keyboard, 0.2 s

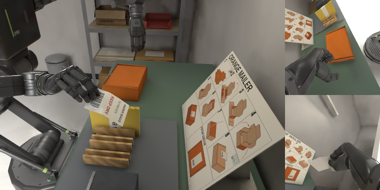R -127 307 452, 82 38 -44, 33 -93 -18, 0, tips 16 40 124, 21 51 126, 5 51 125, -13 47 121, -27 49 109. L -46 385 1006, -8 96 25, -15 -26 95, 50, tips 15 -14 124, 21 -79 126, 4 -80 125, -13 -80 121, -27 -82 109. Base. Camera 1370, 0 56 83, 100 -1 0

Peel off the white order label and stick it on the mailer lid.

R> d4 r2 w53 thumb -1 -1 0 index 1 -1 -1 middle -1 1 0 ring 1 -1 -1 L> x1
